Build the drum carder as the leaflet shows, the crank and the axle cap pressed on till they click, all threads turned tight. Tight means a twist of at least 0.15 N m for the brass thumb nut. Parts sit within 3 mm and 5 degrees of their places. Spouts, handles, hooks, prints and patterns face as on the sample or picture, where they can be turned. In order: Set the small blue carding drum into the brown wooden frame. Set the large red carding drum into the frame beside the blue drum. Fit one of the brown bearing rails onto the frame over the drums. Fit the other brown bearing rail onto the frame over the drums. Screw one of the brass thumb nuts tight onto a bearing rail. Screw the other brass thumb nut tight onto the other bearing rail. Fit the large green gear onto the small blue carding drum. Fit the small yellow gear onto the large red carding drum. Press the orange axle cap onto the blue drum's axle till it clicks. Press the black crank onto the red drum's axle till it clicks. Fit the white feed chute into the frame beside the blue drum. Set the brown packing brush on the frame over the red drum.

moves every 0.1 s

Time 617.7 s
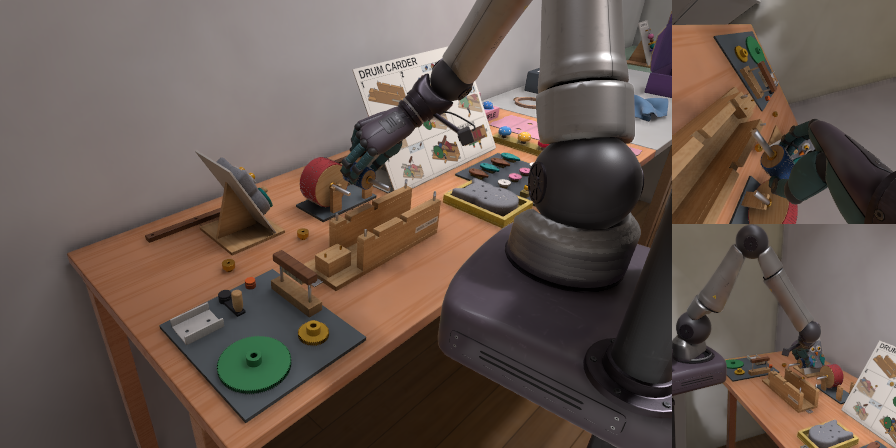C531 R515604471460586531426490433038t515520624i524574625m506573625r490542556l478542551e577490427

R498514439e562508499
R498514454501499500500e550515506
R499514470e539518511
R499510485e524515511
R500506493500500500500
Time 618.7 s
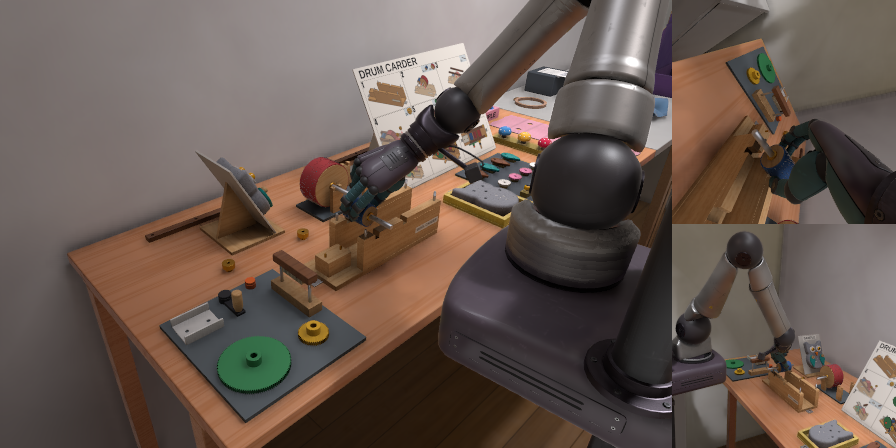C531 R515612450461586532427492432038t515520624i524574625m506573625r490542556l478542551e598496430

R501516501e509518518
R501519500e513522521
R501518500e514522518
R500514499e510518514
R500508499e506511508
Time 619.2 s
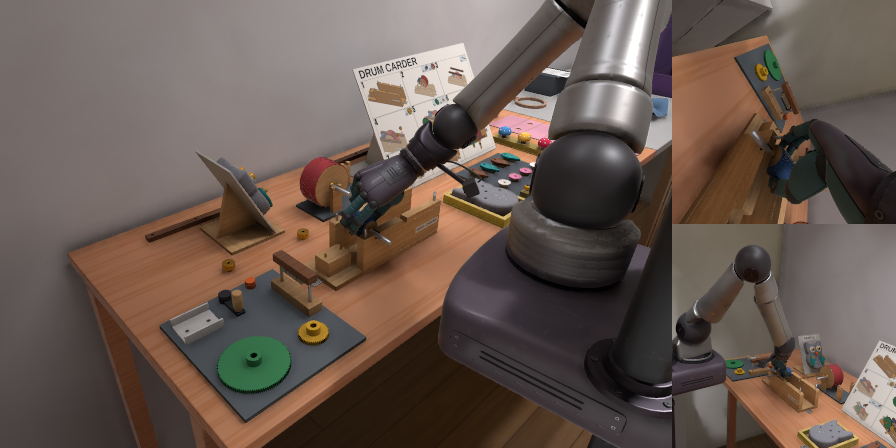C531 R515619450461587531427491433038t516520624i524574625m506573625r490542556l478542551e602505437

Re503505504
hold
hold
R500500499t500515497i499492499m500493499r500501500
R500501499t500505500i500497500m500498500e504503501
Rt500499500i500501500m500501500r500499500e506505501
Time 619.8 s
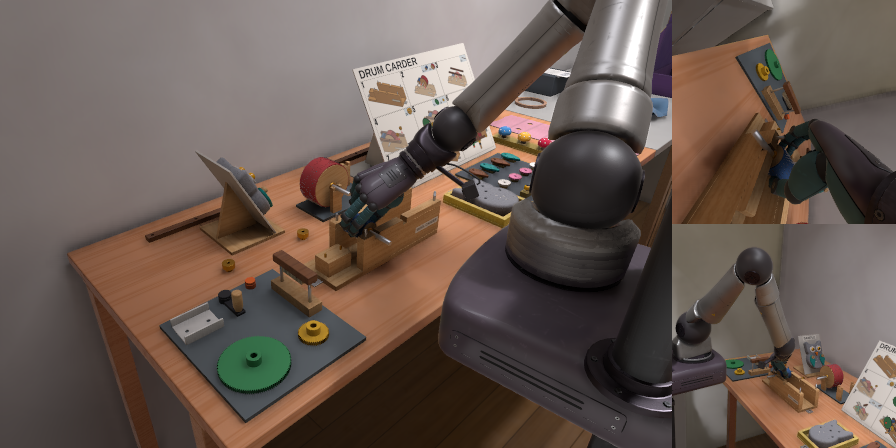C531 R515620450461587531427491433039t516520624i524574625m506573625r490543556l478542551e603506438

R501498500t500497500i500503500m500503500r500499500e507504500
R501491500t500496500i500505500m500505500e506498494
R500482501t500488500i500512500m500513500r500500503l501498502e506491488
R497472505499502500500t500490500i500510500m500510500r500499504l500499502e505485482
R495466514496507500500i500506500r500499507l500498505e505485481
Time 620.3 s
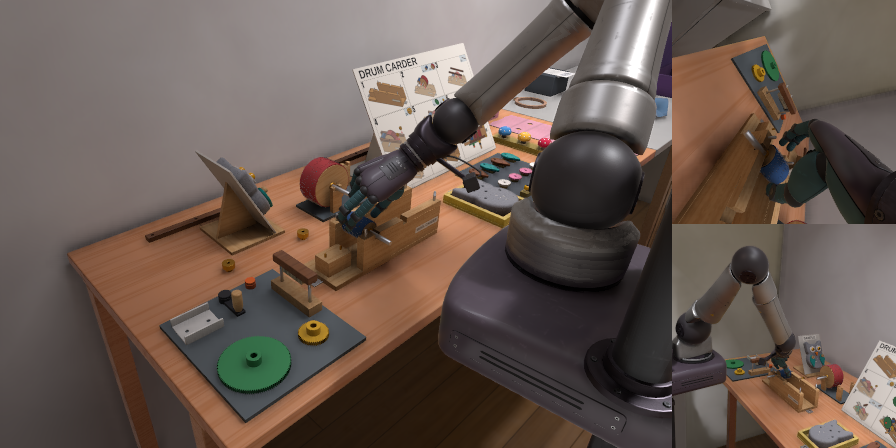C531 R514615451461587531426491433062t515509625i524586626m506585625r490541559l478541553e606505435

R489469528490518501500i500501500l500499504e504493490
R485476542485529503500r500500504
R482485548483537506500r500500502l501500502
R482489549484541508500r500500502
R483492546486543510500l500500502
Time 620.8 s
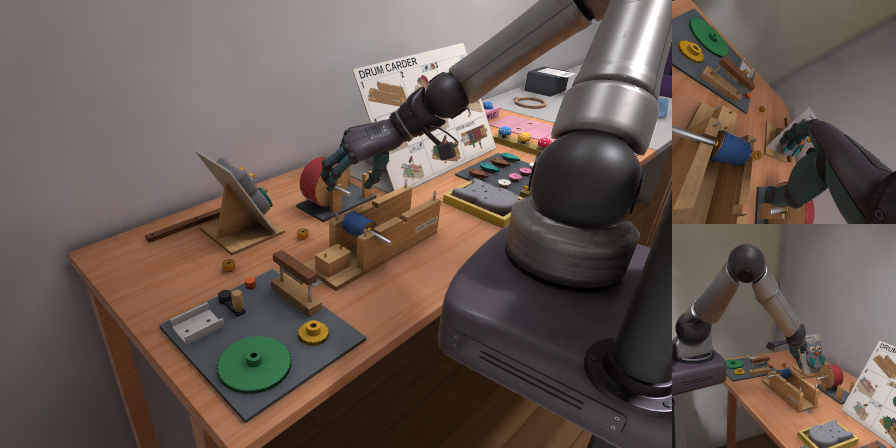C531 R508606467468591528407477470065t515507624i524587626m506586625r490540565l479539558e608505435

R484493545487544509500l500500502
R485494543486543506500
R485494543484543502500e509546527
R484495544481541497500e480517524
R483497544479539493500
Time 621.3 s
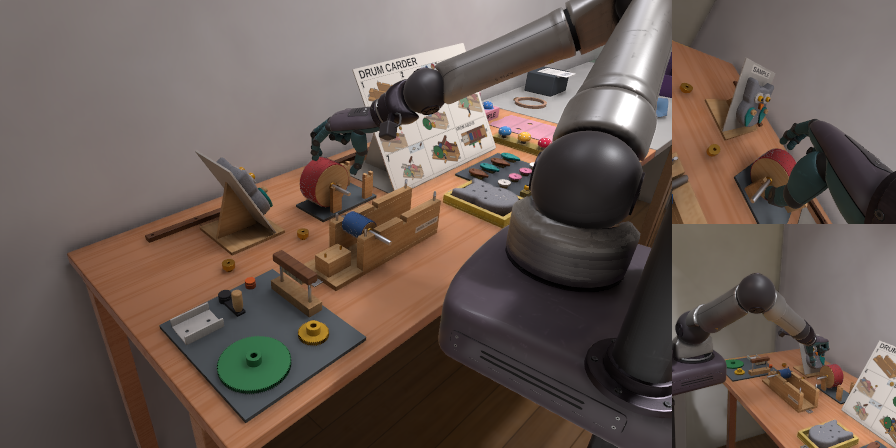C531 R502603486479595524411471536065t515507624i524587626m506586625r490540566l478539559e614522445

R483498543478535490500e442481516
R484500538480530488500e445489516
R488504528484521490500
R491508518490513492500
R496508509495506496500
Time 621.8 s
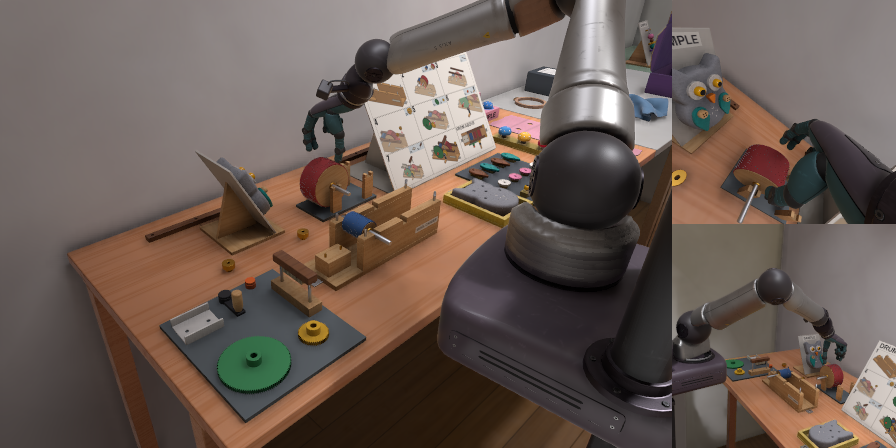C531 R496605500498600501431498573065t515507624i524587626m506586625r490540566l478539559e595519452

hold
hold
hold
R501504499
R501509498
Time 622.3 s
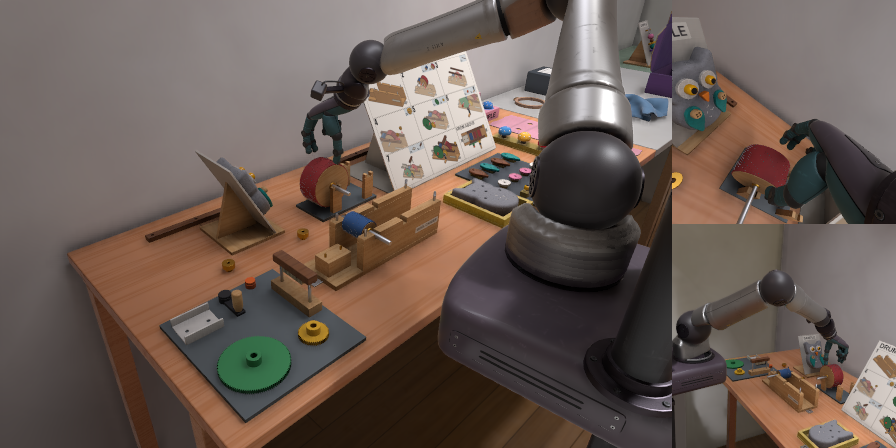C531 R496606501500600500433500574065t515507624i524587626m506586625r490540566l478539559e593520453

R501517498
R501522498
R501522499
R501517499
R501510499
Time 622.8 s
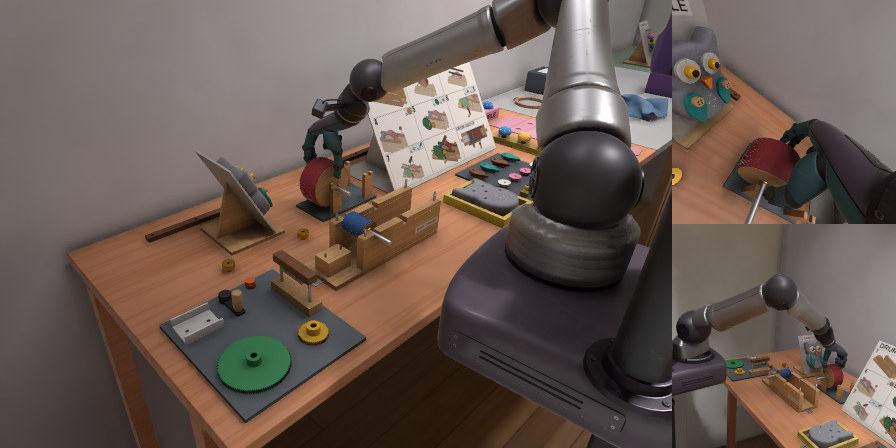C531 R496615501500600500432500574065t515507624i524587626m506586625r490540566l478539559e592523455

hold
hold
hold
Rt500505500i500496500m500495500
R500500499
Rt500505500i500496500m500495500
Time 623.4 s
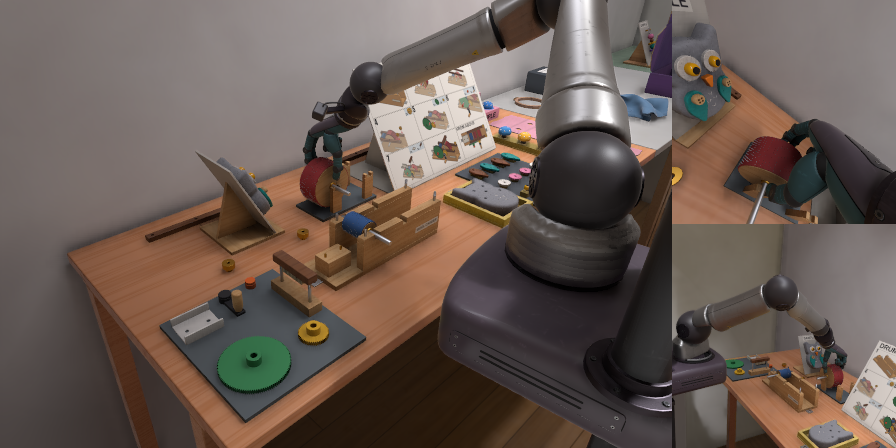C531 R496616501500600500432500574057t515511624i524583626m506582625r490540566l478539559e591524455

Rt500504500i500496500m500495500
Rt500504500i500495500m500495500
Rt499504500i500495500m500499500
Rt499499500i500495500m500501500
Rt500504500i500498500m500497500
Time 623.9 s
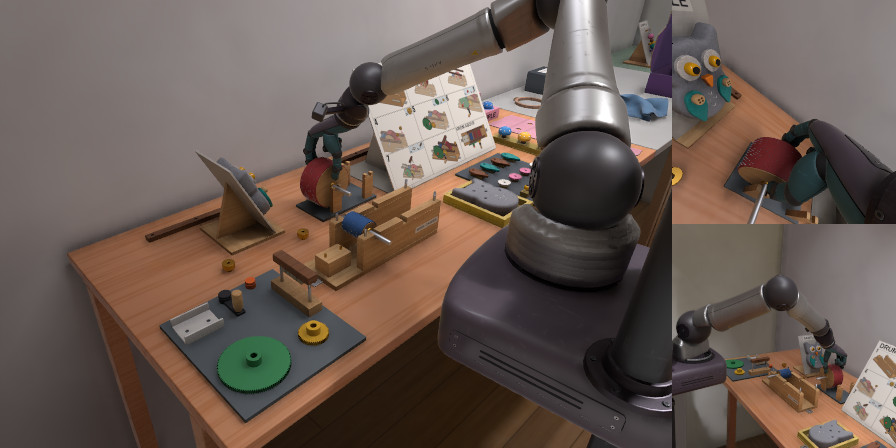C531 R496616501500600500432500574051t515513624i524578626m506580625r490540566l478539559e591524455

Rt501516498i499493499m500492498r500500498l501500498
R501498499t502527495i499488498m500487497r500500497
R501492499t502529493i499486497m500486496r500500497l501500497
R500484499t502530493i499484497m499485496r500500497
R500470499m499484496r500500497l500500498
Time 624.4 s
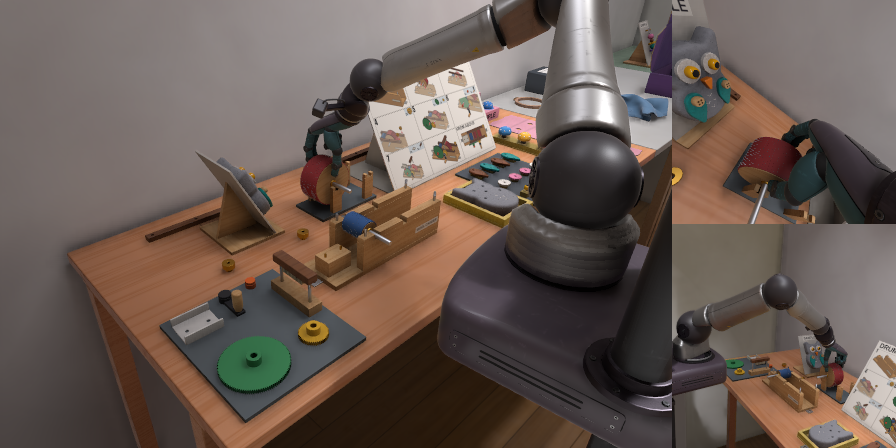C531 R496613501500600500432500574047t515515624i524577625m506577625r490540562l479539556e592523455

R501458498501500502500r500500497l500500498
R504443496501500504500t503530493i498485497r500500497l500500498
R509435491500500507500
R520437479499500508500r500501497l500501498
R532449466498500508500
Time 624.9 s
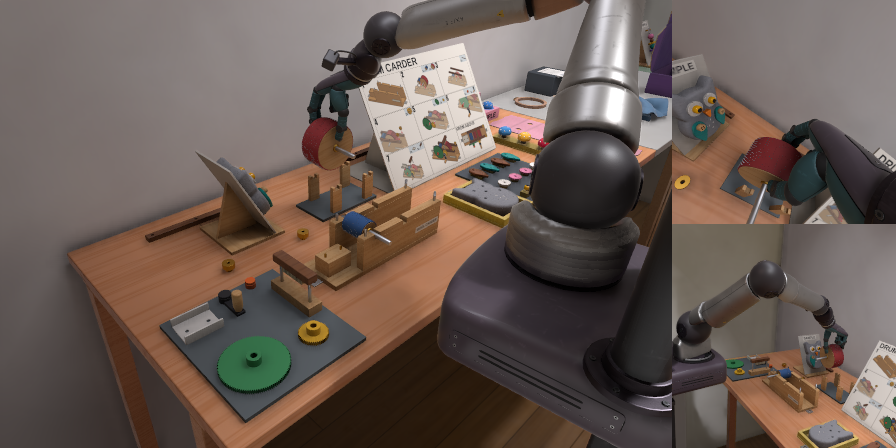C531 R500590497492600500433495574047t515515625i523577625m506577625r490541558l478540553e600514447

R542471454495500507500
R548491448493500506500m500486496r500501499l500501498
R550509446491499505500
R550518446490499504500
R545523450491499504500r499501499
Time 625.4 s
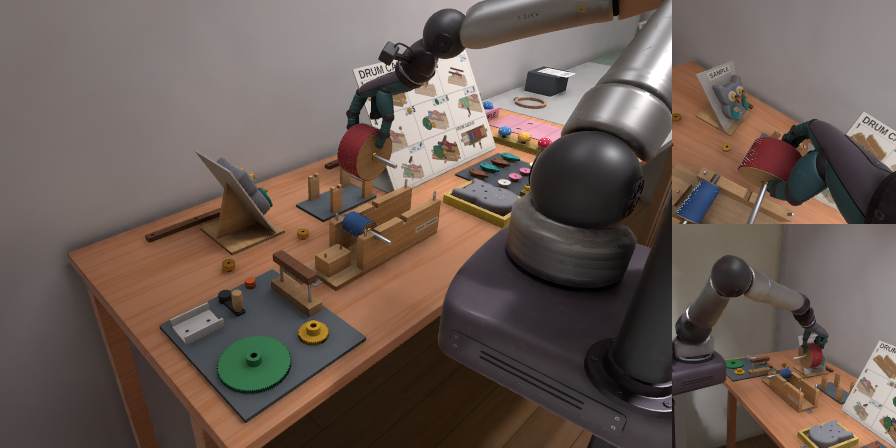C531 R520589476485598490433497574047t515515625i523577625m506577625r490542556l478541551e623512430

R539524456492499503500
R528523468
R517521480497500501500
R508514491
R502507496
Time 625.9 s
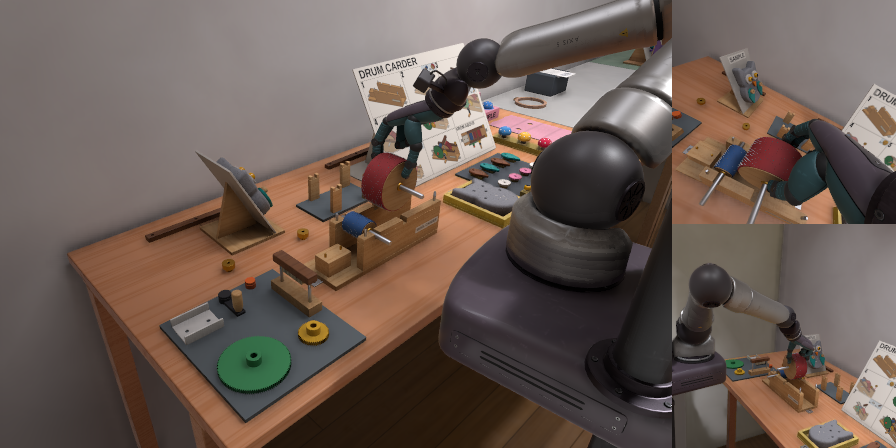C531 R529598465482597485433499574047t515515625i523577625m506577625r490542556l478541551e635517421

R500501499499500500500
R500499499e499499500
hold
hold
hold
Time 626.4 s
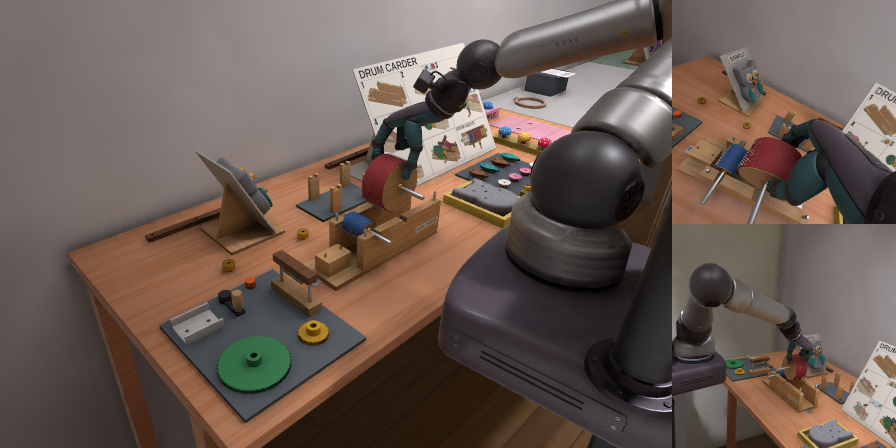C531 R529598465482597484433500574047t515515625i523577625m506577625r490542556l478541551e635517421

R499505500
R498512501500499499500
R498521501
R499526501
R500528500500500500500
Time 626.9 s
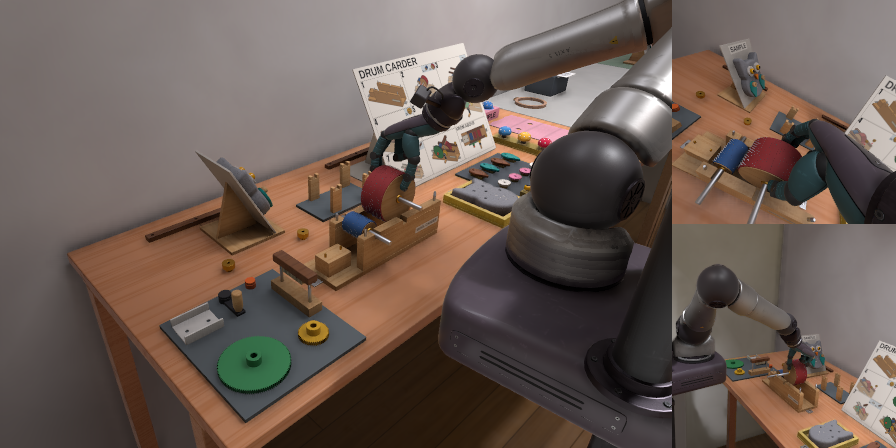C531 R529605465483597484432501573047t515515625i523577625m506577625r490542556l478541551e632517425

R500528499
R500523498
R500518498
hold
R500504499
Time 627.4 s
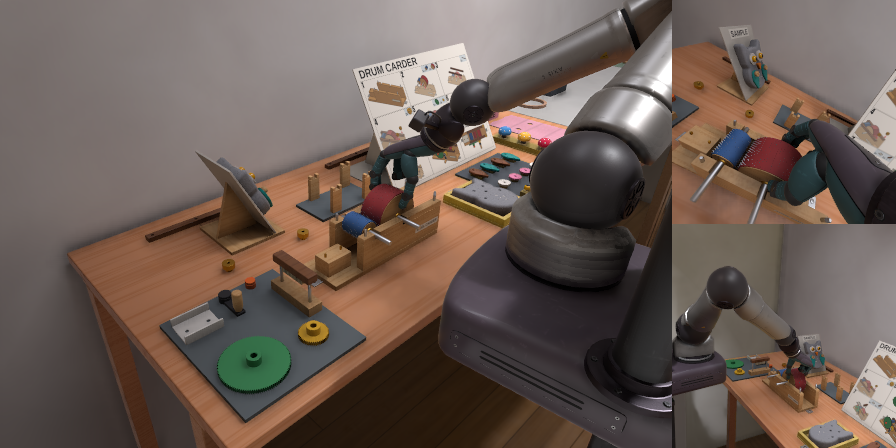C531 R529614465483597483432500573047t515515625i523577625m506577625r490542556l478541551e629518429

hold
hold
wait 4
R500499500
hold
hold
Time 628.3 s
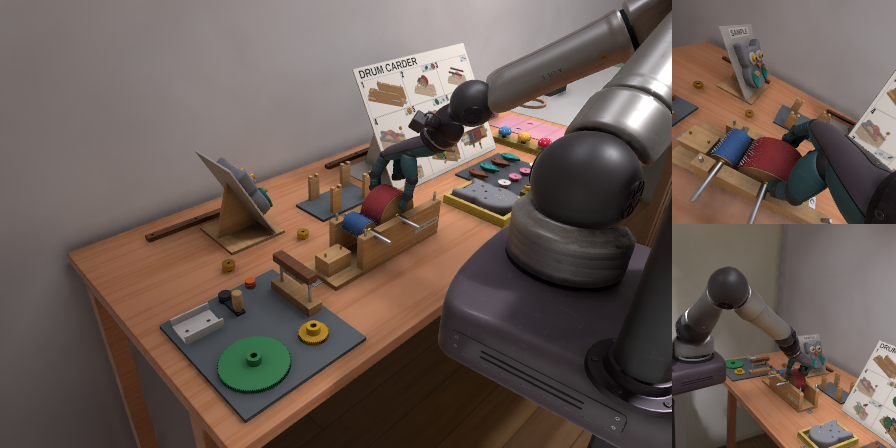C531 R529614466483597484432500573047t515515625i523577625m506577625r490542556l478541551e629518430

hold
R500500499t501516497i500493499m500492498
Rt499500500i500499500m500499500
Rt500498500i500502500m500502500
R500499499t500496500i500504500m500504500
R500495499t500492500i500510500m500510500r500499502l500499501
R500490499i500508500m500508500r501497503l501498505
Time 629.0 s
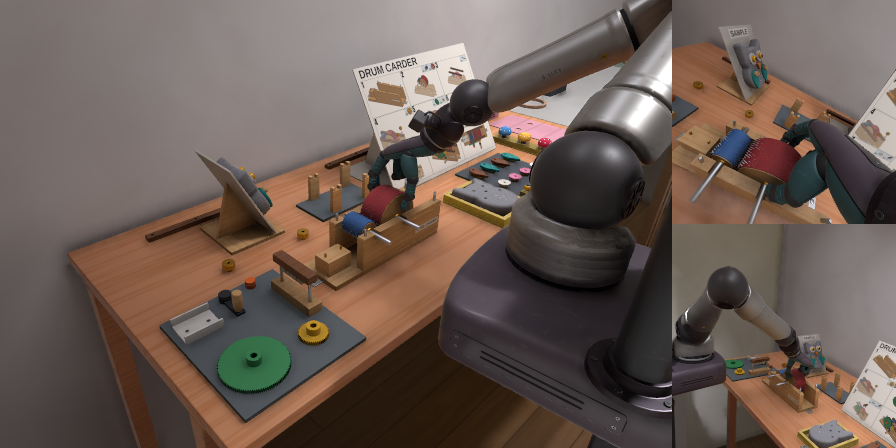C531 R529614466483597484432500573062t515508625i524585626m507585626r490542557l478541551e629518430

R500483499t500497500i500504500m500504500r500499506l500499504
R500479499r500499504l500499503
R500479499t500501500l501499504
R500482499r500500502l501499504
R500489499t500501500r500500502
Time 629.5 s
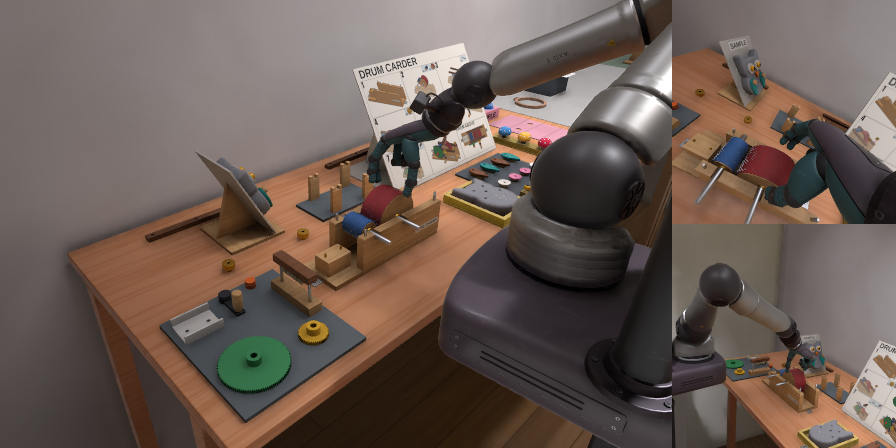C531 R529606465483597484432500573065t515507625i524586626m507586625r490540563l479539558e631517426

Rr500500502
Rr500500502l500500501
Rr500500502
Rr500500502
hold
R497496500t500511500i500489500m500488500
R493491500
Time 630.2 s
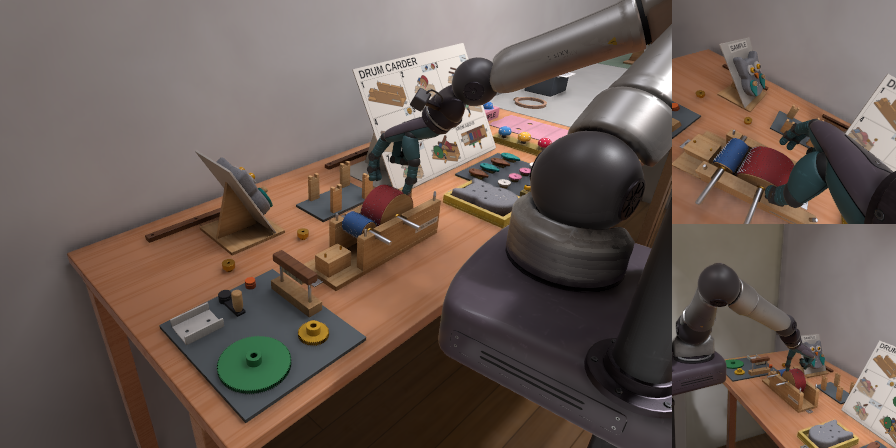C531 R529605465483597484432500573063t515508625i524586626m507586626r490540566l478539559e632517425

R481484501502500501500t500511500i500489500m500488500e484485503
R467478501504501501500t500510500
R451474501506501502500t500508500i500494500m500494500
R439473501508501503500t500503500i500494500m500495500
R432473501509501505500t500502499i500497499m500498499e437465511
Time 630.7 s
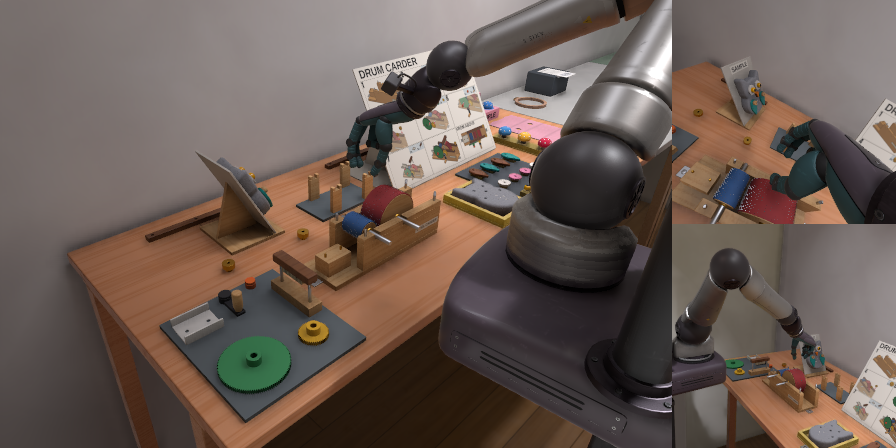C531 R514596466481598489433495574030t515524625i524570626m507569626r490540566l478539559e618506428

R429473501511502507500t500510497i499494498m500494498r500500498l501501499e443479517
R428474501511502508500t500502500i500499500m500499500r500501500l501500500e455499527
R428475502511502510500e461515536
R428477502511502511500m500502501r500500501e461524541
R428478502511502511500e457527540
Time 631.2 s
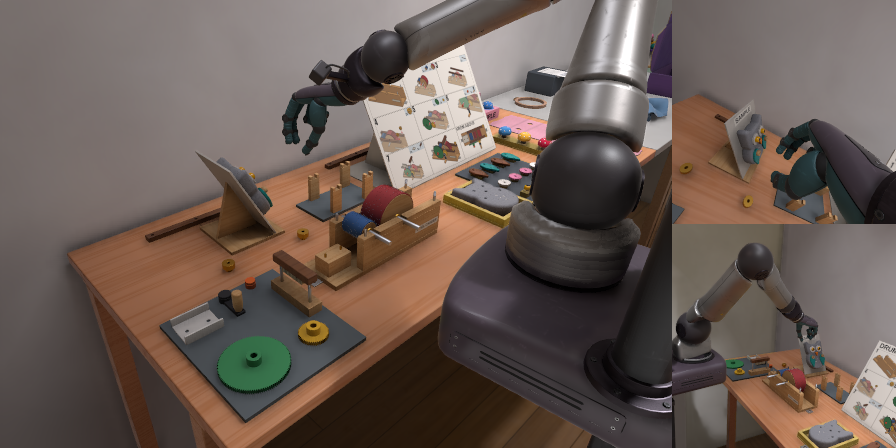C531 R483586468470595505436476573026t515527624i524567625m507567625r490541566l479539559e597504439

R427481502510502510500t500499500e451527537
R427483502508502509500e445526531
R426487502506501507500e439523524
R426490503505501505500e435522517
R425497503503501502500e432521510
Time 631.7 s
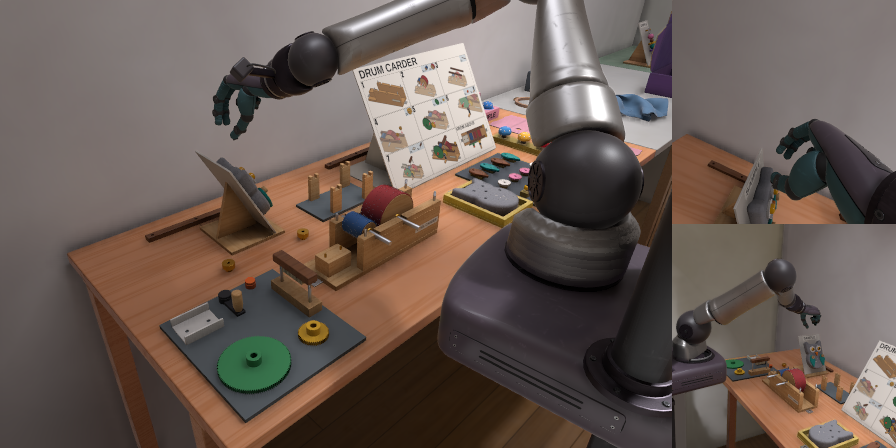C531 R451579470459590516441461571027t515526624i524568625m507567625r490540566l479539560e573514452

R425504504501501499500e428523505
R429517504498501496500e428527501
R435532504496501492500e429533498
R447548503495500488500e434539496
R459560503494500485500e440543494
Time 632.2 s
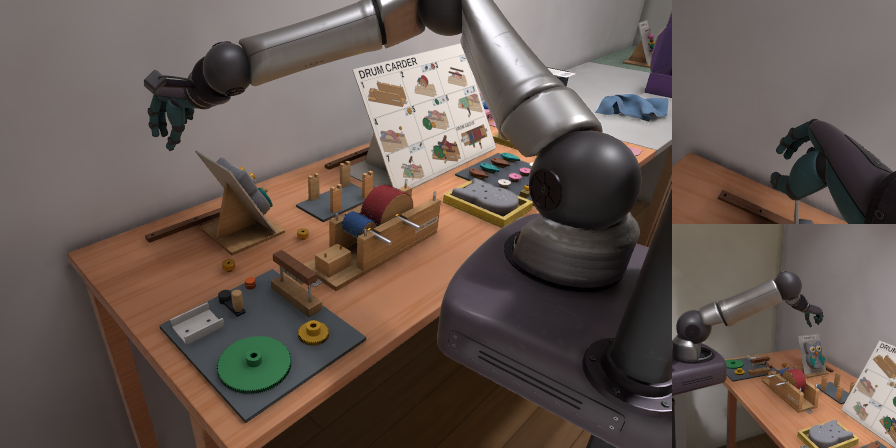C531 R423585472464592515440465572027t515526624i524568625m507567625r490540566l479539560e543526452

R472569503493500483500e448546493
R482573502493500482500e454548492
R489572501493500482500
R494568501494500484500
R497556501495500487500
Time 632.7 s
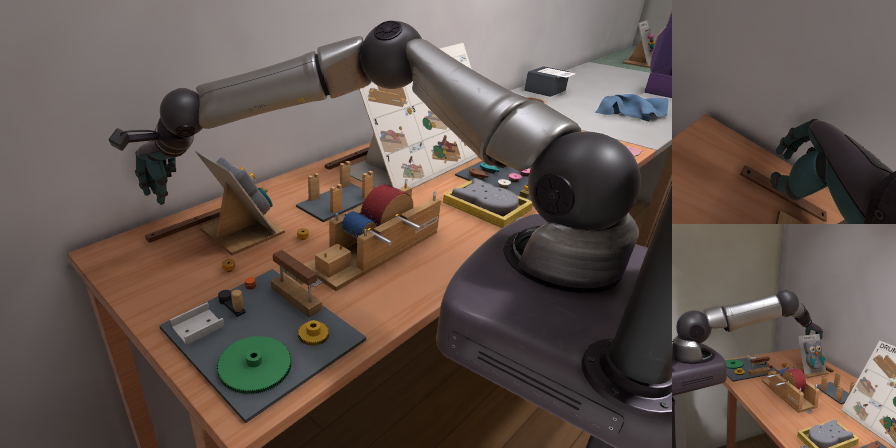C531 R413618472491600504434492575027t515526624i524568625m507567625r490540566l479539560e524546449

R499542500496500491500
R500526500
R502513500499501498500
hold
hold
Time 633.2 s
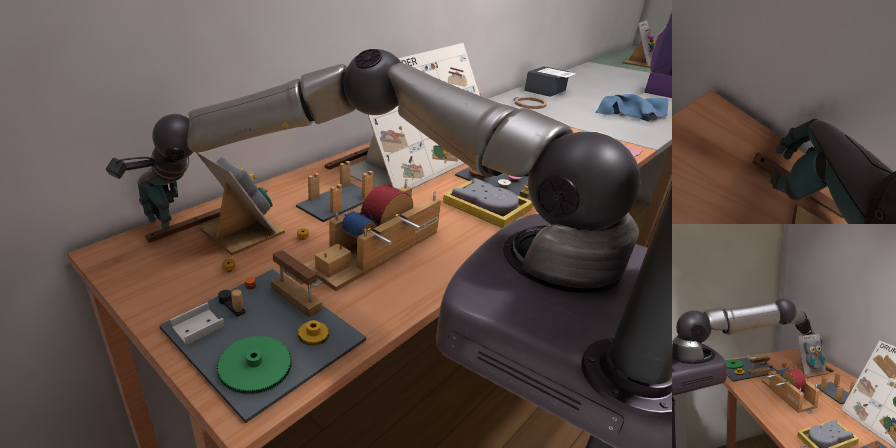C531 R413630472500600500434500575027t515526624i524568625m507567625r490540566l479539560e518554446

hold
hold
hold
R501498500
R502498501
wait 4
R502505500
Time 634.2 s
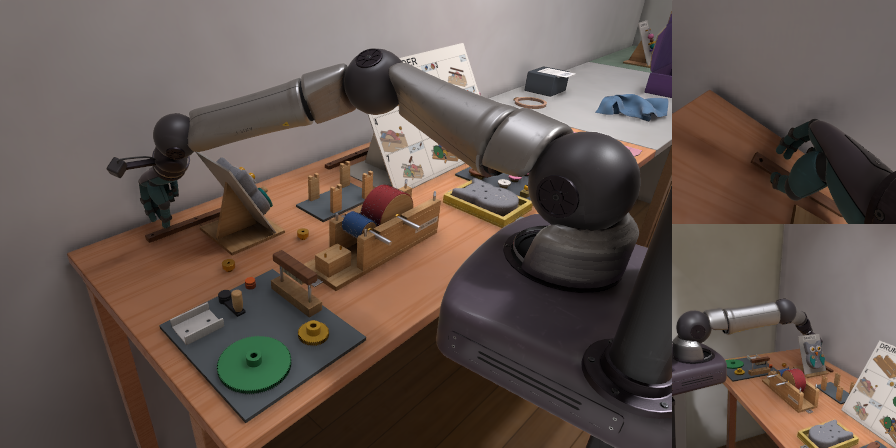C531 R413630472500600500434500575027t515526624i524568625m507567625r490540566l479539560e519553447

R503511500500499500500
R503516500
R502516500
R501511499
R501505499
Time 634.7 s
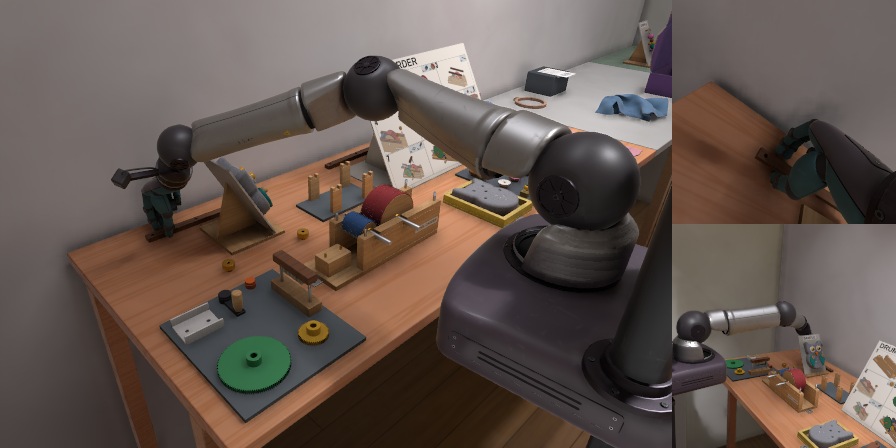C531 R413635473500600500434500575027t515526624i524568625m507567625r490540566l479539560e518556447

hold
R502500500
hold
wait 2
Rt500505500i500495500m500495500
R501500500
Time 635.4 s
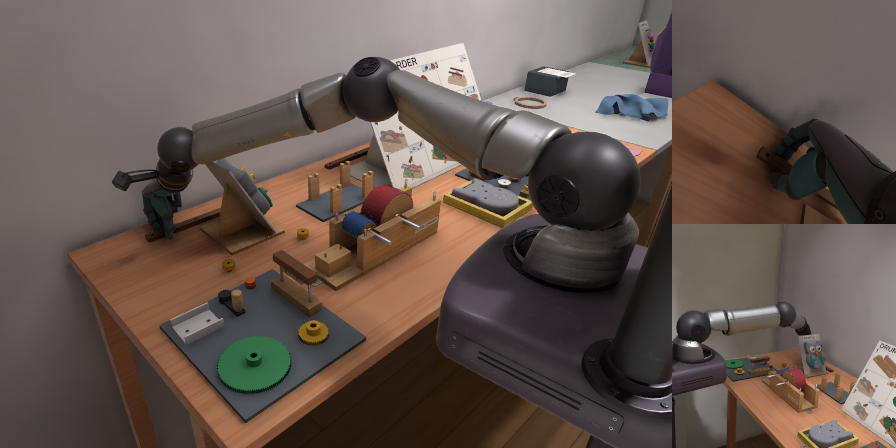C531 R413636473500600500434500575026t515526624i524567625m507567625r490540566l479539560e518556447

Rt500505500i500495500m500495500
Rt500504500i500495500m500495500
Rt500505500i500495500m500495500
Rt500500499i500494500m500494500
Rt500506498i499497499m499497498
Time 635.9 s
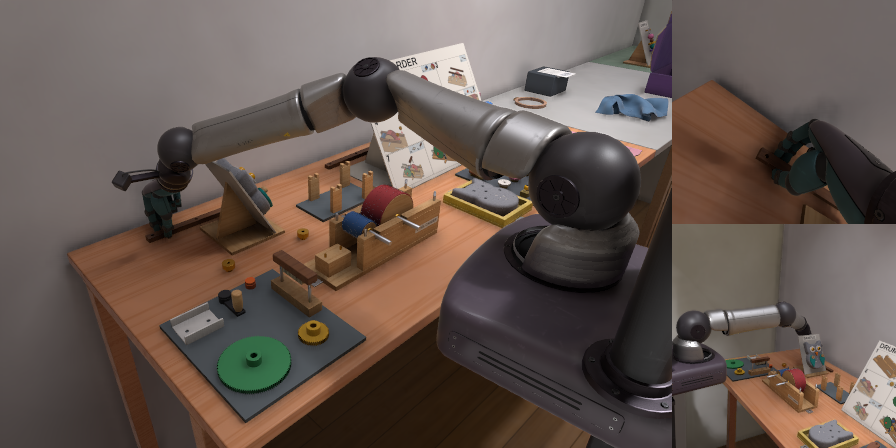C531 R413636473500600500434500575014t515530625i524559626m507559626r490540566l479539560e518557447

R501499499501500499500t501517494i498494497m499494496r500500497l500501498
R501492499502500498500t503527491i498491496m499491495l500500497
R501481500504500497500t503527490i498489496m499489495r500500497l501500497
R503464502506501499500t503525491r500500497l501501497
R507450504508501502500i498487495m500488494r500500497l501501498
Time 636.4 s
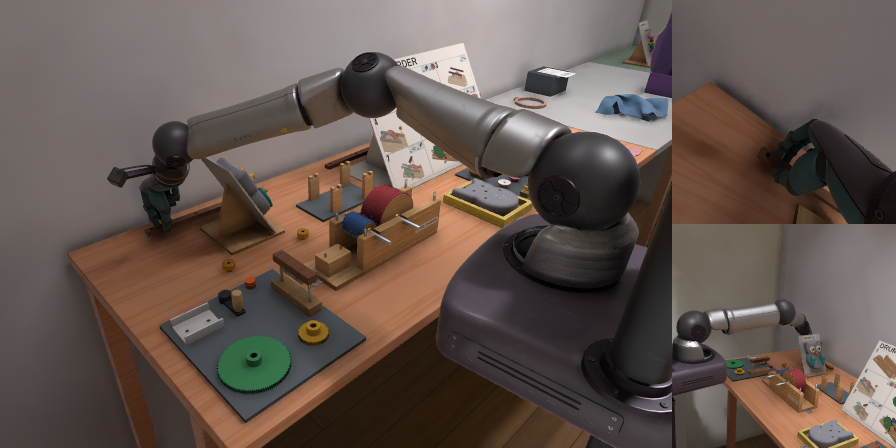C531 R413631473502600504434499575011t515533624i523560626m505559625r490540562l479539556e518553446

R511436508510503505500r500500497l500500498
R515428513512506507500r500500497l500500498e522455504
R518425518512511509500
R522427522510517511500i498488495r500501498l500501498
R529434524506526512500
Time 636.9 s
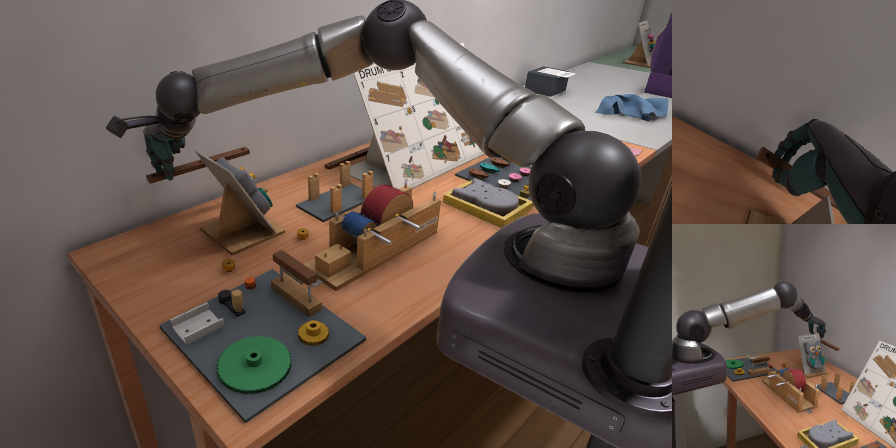C531 R419602479493598520444480580011t515533624i524559625m507559625r490540558l479540553e526534447

R538443523501534513500
R546457519496540512500r499501498l500501499
R553471513492543511500
R558484506489544509500
R562493502488544508500r500502499e516490503
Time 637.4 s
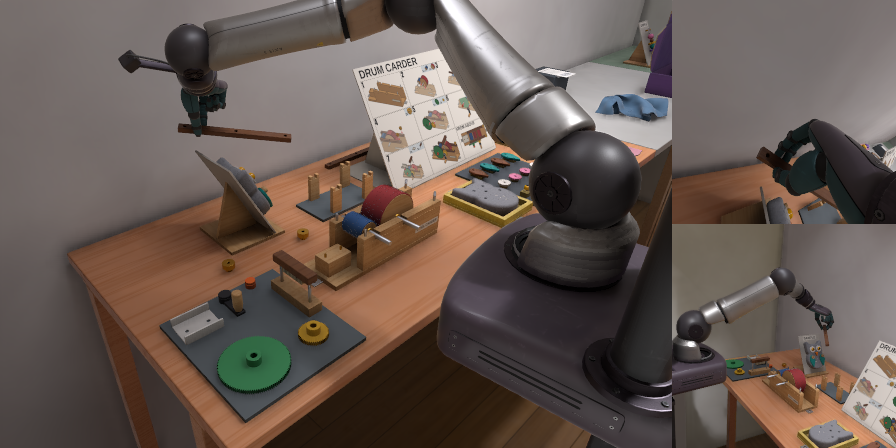C531 R435585486488597522492477597011t515533624i524559625m507559625r490542556l478542551e534522445

R566499497488544507500e519493506
R570504494488545506500
R573507491488545505500
R575509489488545504500
R577511487488545503500
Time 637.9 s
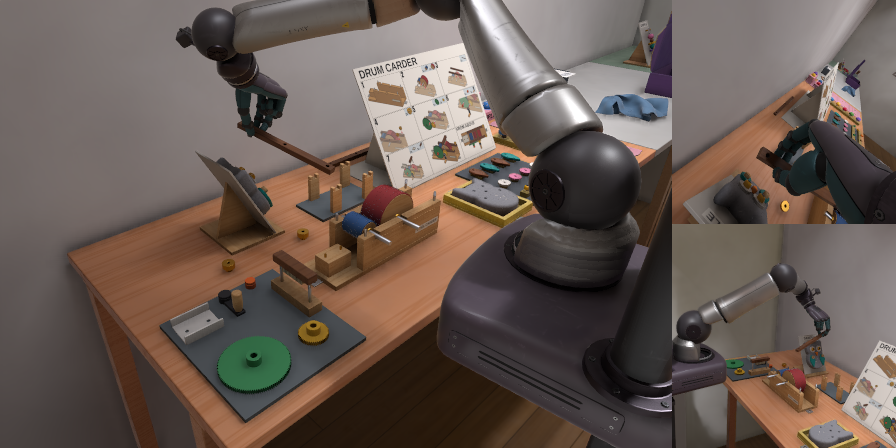C531 R463586485488598513555496583011t515533624i524559625m507559625r490543556l478542551e544518448

R578513485488545502500e534490506
R578514484489545502500e536486502
R579514483490545501500
R578516482490544501500
R579516482490544500500
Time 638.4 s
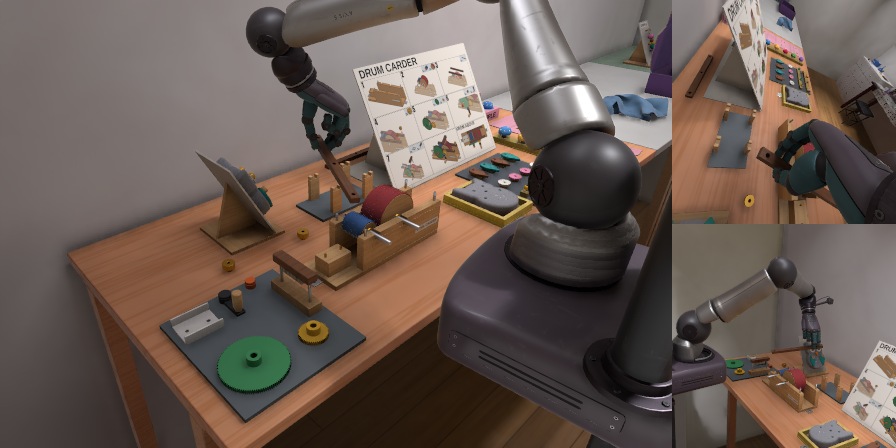C531 R499592478490599505596509526011t515533624i524559625m507559625r490543556l478542551e561512449

R578517482491543500500
R578518482492544499500
R577520482492544498500
R575521483492545498500
R568522486493543497500
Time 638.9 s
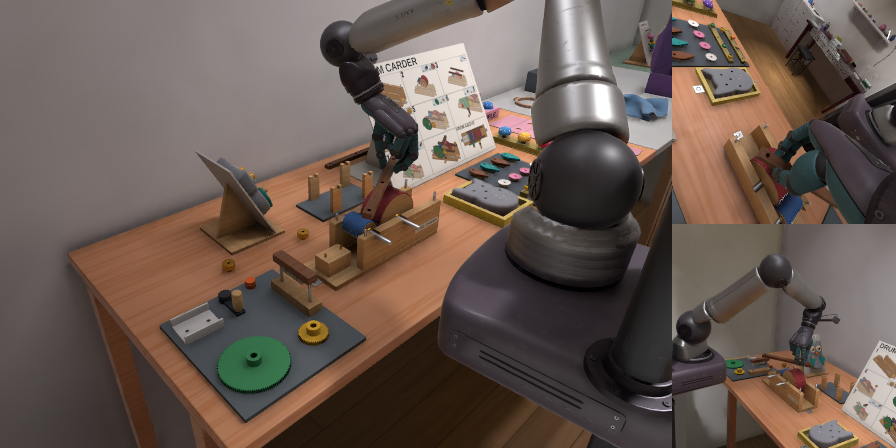C531 R532600471493600500592507462011t515533624i524559625m507559625r490543556l478542551e582510448

R558523489494539497500
R541522493496530497500
R525519497497521497500e517512505
R511512499e508510505
hold
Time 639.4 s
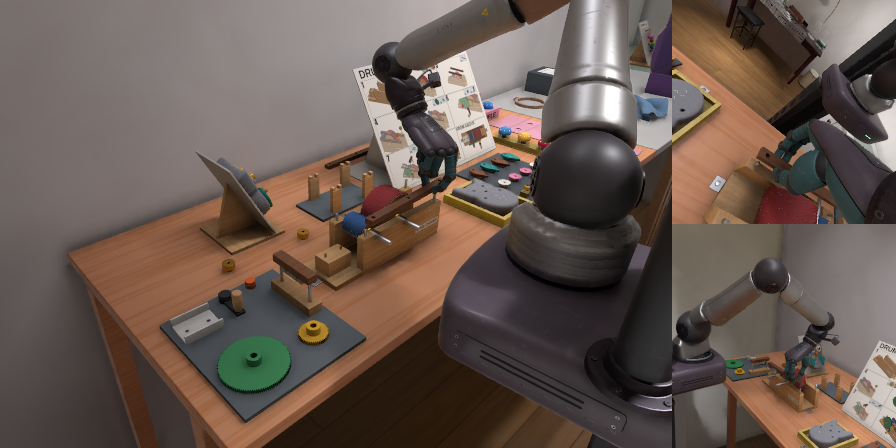C531 R549609468496600497569500427011t515533624i524559625m507559625r490543556l478542551e594513448

R502502499
R501500499t504524490m498487494
R501500499500500500500
R500499499
hold
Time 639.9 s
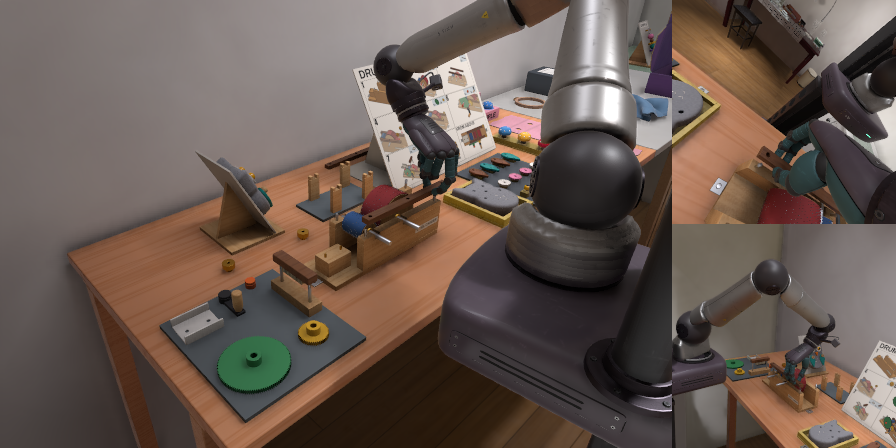C531 R550609468497600497568500427011t516533624i524559625m506559625r490543556l478542551e594513448

hold
R499499498
hold
hold
R500500498
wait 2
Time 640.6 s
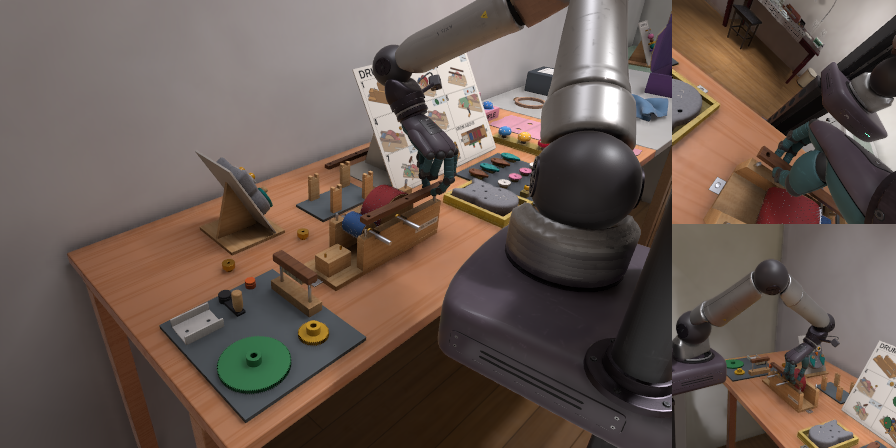C531 R549609468497600497568500427011t516533624i524559625m505559625r490543556l478542551e593513448

R497501501499499499500
R493502503498498498500
R493505503498498498500
R496507502
R500508500
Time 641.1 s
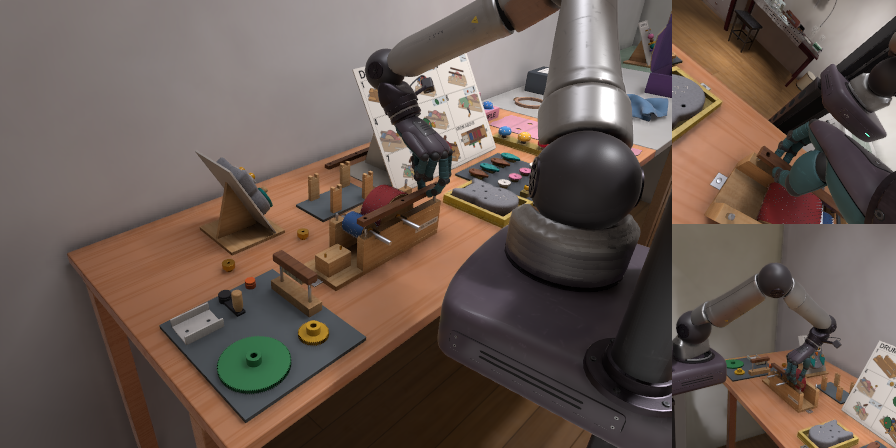C531 R547611469499600495569497428011t516533624i524559625m505559625r490543556l478542551e591516451

R501507499t502524491m500488494
R500505498
hold
hold
hold
R501502500499500500500
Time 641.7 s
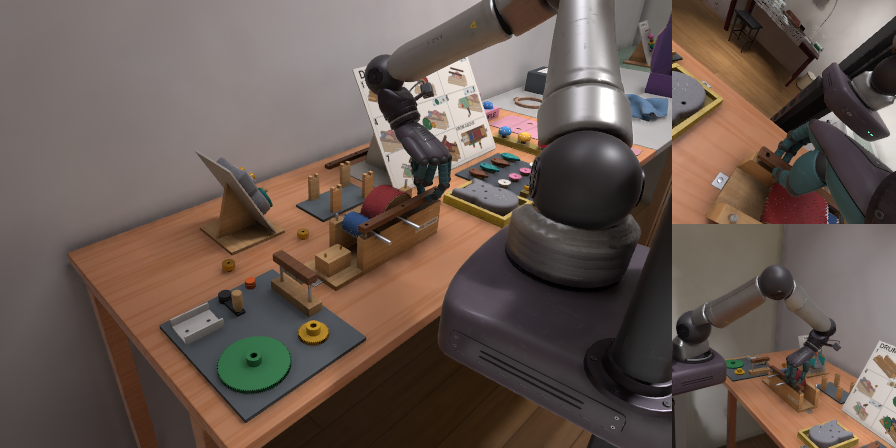C531 R547613469499600495569497428011t515533624i524559625m506559625r490543556l478542551e590517451

R501505501
R501509501499501500500
R500511500
hold
R500504499
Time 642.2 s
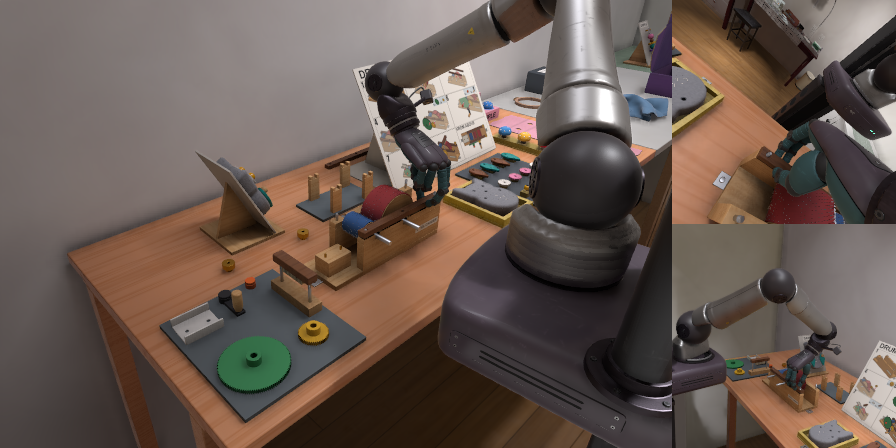C531 R547616469499600493569496428011t515533624i524559625m506559625r490543556l478542551e590519453

hold
hold
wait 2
R501500499
hold
hold
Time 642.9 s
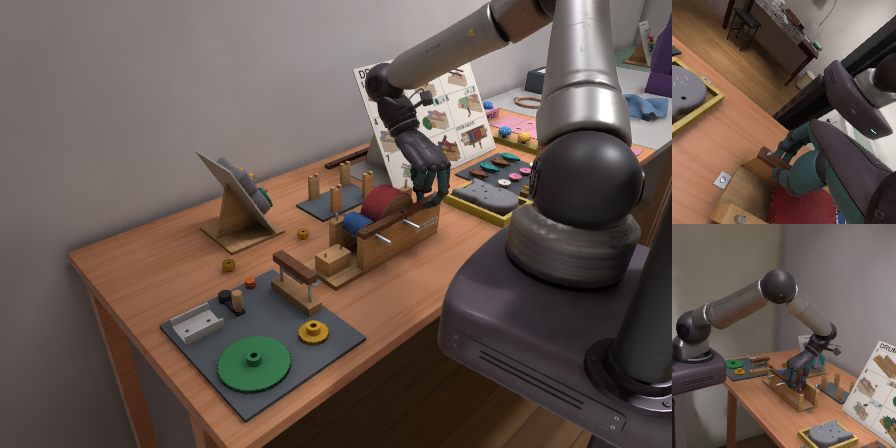C531 R547617469499600494569496428011t515533624i524559625m506559625r490543556l478542551e590519453

R501500500t501513496i499494498m500494497
Rt501500500i500500501m500499500
Rt500498500i500502500m500502500
R501499499t500496500i500504500m500504500
R501492499t500494500i500507499m500508499r500499502l500499501
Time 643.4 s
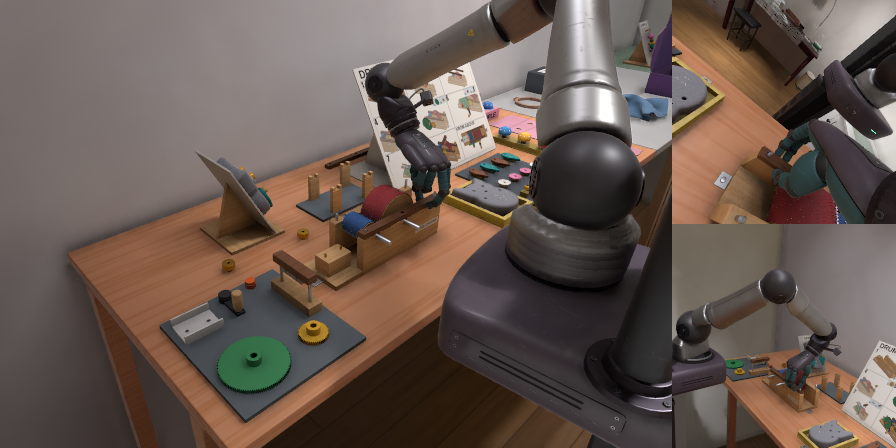C531 R548617469499600494569496428018t515529624i524563625m507563625r490543556l478542551e590519453

R500484500501498500500i500507500r500496503l500499504
R494476504503491501500t500497500i500504500m500504500r500499505l500499503
R488474510506482501500i500501500r500499503l501499505
R480478518508471500500r500501505l501499504
R476486523510464499500l501499504
